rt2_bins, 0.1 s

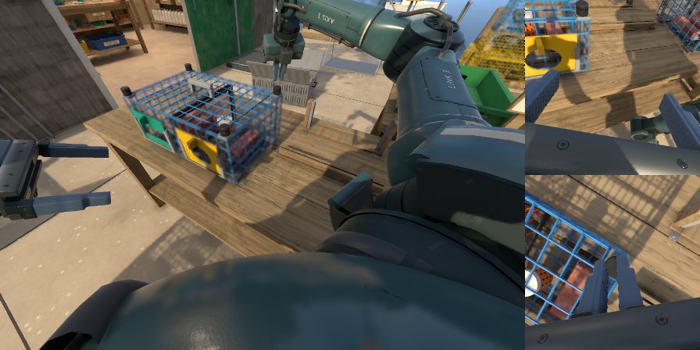R 577 -494 264, 33 -16 -93, -44 -90 0, 12. L 425 39 270, -11 -89 -44, -99 13 -2, 110. Base. Head -38 48. Camera 92 -49 496, 53 -41 -74, -62 -79 0

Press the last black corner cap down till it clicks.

0 122 133 142 128 128 128 135 128 128 128 128 128 128 0 128 128 128 128 128
